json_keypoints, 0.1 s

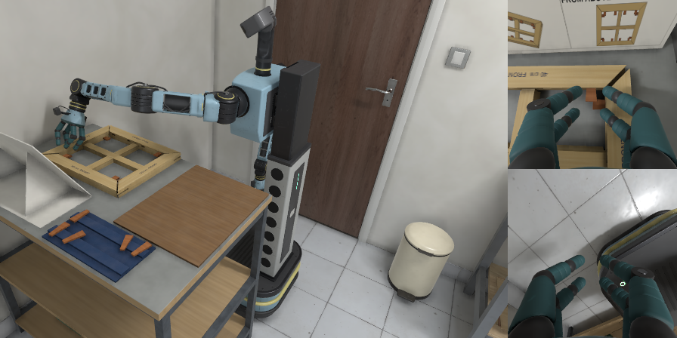R 150 -281 373, 0 0 -100, -83 56 0, 20, tips 19 -18 131, 19 18 131, -19 18 131, -19 -18 131. L 597 517 916, -4 54 -84, 100 1 -4, 27, tips 19 22 131, 19 -21 131, -19 -27 131, -19 19 131. Base. Camera -586 1259 1634, 38 -76 -53, -87 -49 8
{"right": {"points": [150.0, -280.9, 493.0, 165.9, -291.9, 372.9, 133.1, -269.7, 373.1], "thumb": [18.6, -17.9, 131.3], "index": [18.6, 18.0, 131.3], "middle": [-18.6, 18.0, 131.3], "ring": [-18.6, -18.0, 131.3]}, "left": {"points": [602.2, 453.1, 1017.3, 620.8, 517.6, 915.1, 574.1, 517.3, 917.1], "thumb": [18.6, 21.6, 131.0], "index": [18.6, -21.3, 130.8], "middle": [-18.6, -26.8, 131.0], "ring": [-18.6, 19.3, 130.8]}, "base": [0.0, 0.0, 0.000]}

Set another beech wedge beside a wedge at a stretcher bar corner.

{"right": {"points": [150.1, -280.9, 492.9, 166.1, -292.0, 372.8, 133.1, -269.7, 373.0], "thumb": [18.6, -18.0, 131.3], "index": [18.6, 18.0, 131.5], "middle": [-18.6, 18.0, 131.5], "ring": [-18.6, -18.0, 131.5]}, "left": {"points": [590.9, 458.0, 1019.8, 599.5, 523.2, 917.3, 558.0, 517.9, 918.9], "thumb": [18.6, 16.6, 131.0], "index": [18.6, -17.3, 130.8], "middle": [-18.6, -14.8, 131.1], "ring": [-18.6, 15.3, 130.9]}, "base": [-0.1, 0.0, 0.000]}
